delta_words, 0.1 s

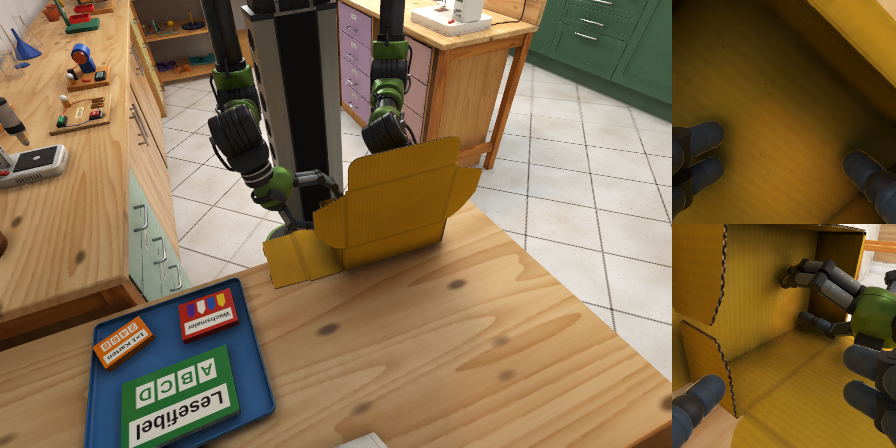R -48 496 571, 80 59 11, 52 -78 35, 69, tips 0 -44 145, 12 43 147, -12 43 146. L 136 607 622, -2 100 0, 81 2 -58, 70, tips 0 44 145, 12 -43 147, -12 -43 146. Base. Camera 1407, -3 69 72, 100 5 0

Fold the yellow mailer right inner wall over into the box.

R left 70 down 17 away 9 tipaway 6 cw 6 tipleft 3 open 1t500500500i500500500m500500500 L down 9 away 1 tipaway 1 tipleft 2 open 6t500506501i500499500m500500500 B500500500
